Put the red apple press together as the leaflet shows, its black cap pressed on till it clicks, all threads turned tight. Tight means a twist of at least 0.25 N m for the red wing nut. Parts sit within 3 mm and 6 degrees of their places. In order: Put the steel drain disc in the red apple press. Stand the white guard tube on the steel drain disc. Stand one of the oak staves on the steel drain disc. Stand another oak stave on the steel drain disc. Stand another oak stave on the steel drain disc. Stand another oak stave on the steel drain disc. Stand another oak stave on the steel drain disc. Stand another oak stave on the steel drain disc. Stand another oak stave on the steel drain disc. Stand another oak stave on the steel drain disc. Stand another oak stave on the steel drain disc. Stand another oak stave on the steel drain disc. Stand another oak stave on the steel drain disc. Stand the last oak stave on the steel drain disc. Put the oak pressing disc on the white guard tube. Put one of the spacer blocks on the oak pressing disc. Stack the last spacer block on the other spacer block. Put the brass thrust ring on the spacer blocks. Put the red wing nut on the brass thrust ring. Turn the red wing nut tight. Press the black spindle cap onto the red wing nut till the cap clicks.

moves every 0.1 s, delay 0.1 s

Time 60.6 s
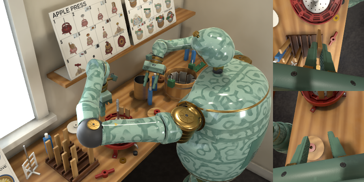C536 R520720555473575440409499541040e606678603 L469701483501600498558498418009e469659412

L517490560501513500500
L515491555501512500500
L513495546501510500500
L509506531501507500500
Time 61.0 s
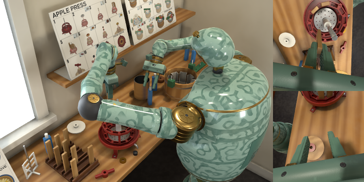C536 R520720555472575440409499541040e606678603 L476697507501600497542497409009e467653437

L505517517501504501500
L501523507
L500524502501501500500
L500516500
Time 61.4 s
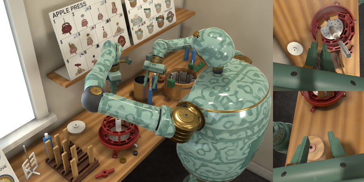C536 R520720555472575440409499541040e606678603 L479703517500600498535498406009e468656446

hold
hold
hold
L500503499
L500507498
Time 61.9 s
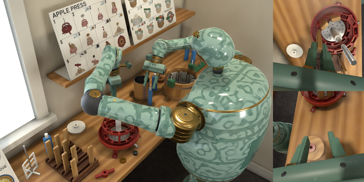C536 R520720555472575440409499541040e606678603 L479707517500600498535499406009e467658446

L500510498
L500509499
hold
L501502500
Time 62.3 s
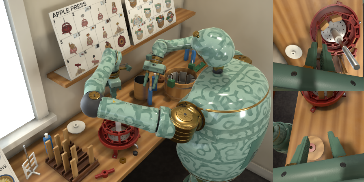C536 R520720555472575440409499541040e606678603 L478711516500600498535498406009e467660445

hold
hold
L500514499
L500528499
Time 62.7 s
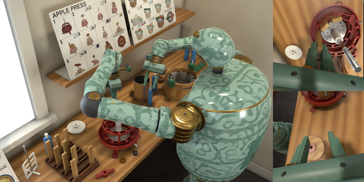C536 R520720555472575440409499541040e606678603 L479711516500600498535498406009e467661445

L500533499
L500530500
L500524500
L501518500
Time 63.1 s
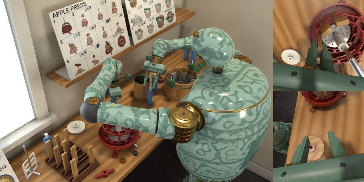C536 R520720555472575440409499541040e606678603 L478723516500600498535498406009e466667445

L501510499
hold
hold
hold
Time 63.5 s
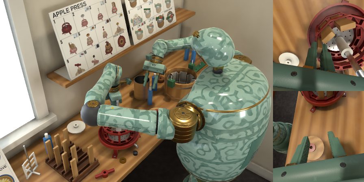C536 R520720555472575440409499541040e606678603 L479729516500600499535499406009e466670445

L500499500500500500519
hold
hold
hold
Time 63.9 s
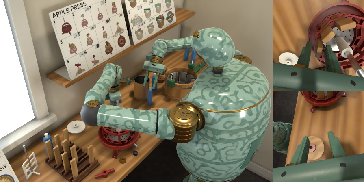C536 R520720555472575440409499541040e606678603 L478728516500600499535499406028e466670445

hold
hold
hold
L501486500
L500472499e500489498
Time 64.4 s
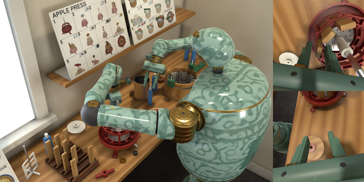C536 R520720555472575440409499541040e606678603 L478727516500600499535499406028e466669445

L497471494500498500500e500487495
L492480487500496500500e499490487
L481491475500493500500e498494475
L471499462500490500500e497502459
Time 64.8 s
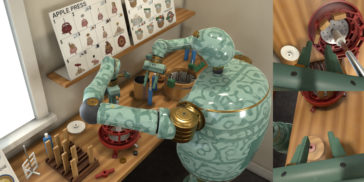C536 R520719555472575440409499541040e606678603 L476718513500600499538499408028e466666442

L465504452500487500500
L462505447500486500500
L460504446500485500500
L460505446499485500500
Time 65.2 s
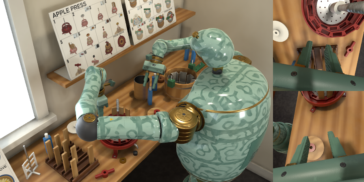C536 R520720555472575440409499541040e606678603 L461719493500600500555500416028e465667423

L459505445499485500500
L461505447499486500500
L465506453500487500500
L471508461500489500500
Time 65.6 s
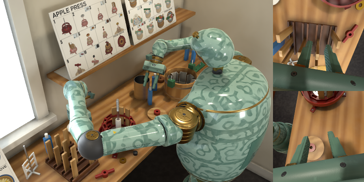C536 R520720555472575440409499541040e606678603 L444722471501600499571499430028e470668405

L481515474499493501500
L490520486499496501500
L496515495
hold
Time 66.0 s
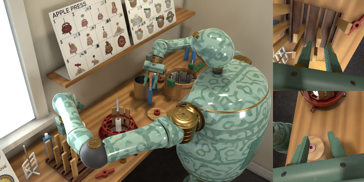C536 R520720555472575440409499541040e606678603 L437729462501600499578499437028e472671398

hold
L501499500
hold
hold
L501509500
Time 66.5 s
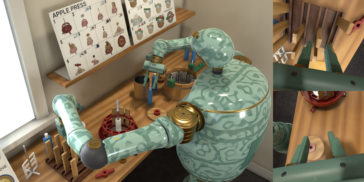C536 R520720555472575440409499541040e606678603 L437729462501600499578499437028e472671398

L501518500500501500500
L501522500
L500520500
L501513500
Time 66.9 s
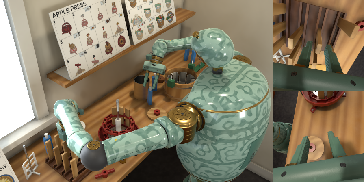C536 R520720555472575440409499541040e606678603 L437736462501600499577499436028e472673399

hold
hold
hold
L500499500500501500472
hold
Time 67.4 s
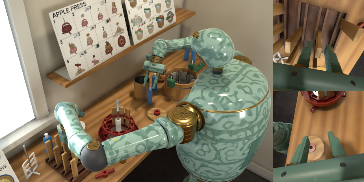C536 R520720555472575440409499541040e606678603 L437738462501600499577499436028e472674399

L500500500500500500500
hold
hold
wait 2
L501487500
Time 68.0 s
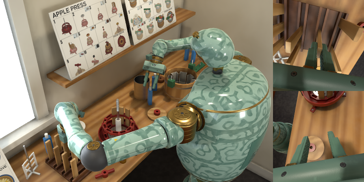C536 R520720555472575440409499541040e606678603 L437738462501600499577499436009e472674399

L502474501
L505468507
L511471515
L519472528
